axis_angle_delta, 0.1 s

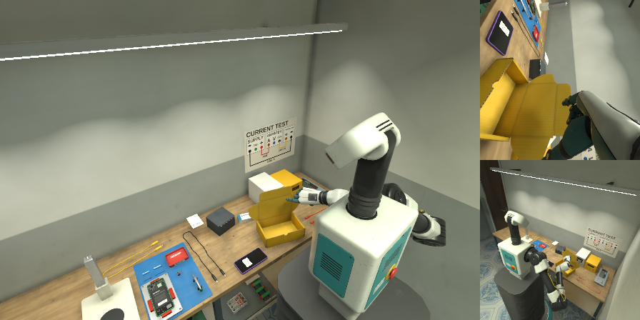R 400 -285 223, 69 -30 -65, 56 79 23, 72, tips 15 -12 123, 15 106 124, 6 43 74, -10 40 66, -21 39 60. Base. Camera -183 490 999, 70 -51 -50, -61 -79 -4

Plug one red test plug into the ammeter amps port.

position: -0.5 -0.1 -0.1; rotation: 0.57 -0.82 -0.02 0.3; gripper: 7.2; thumb: 0.0 0.0 0.0; index: 0.0 0.0 0.0; middle: 0.0 0.0 0.0; ring: 0.0 0.0 0.0; little: 0.0 0.0 0.0
base: 0.4 0.5 0.6
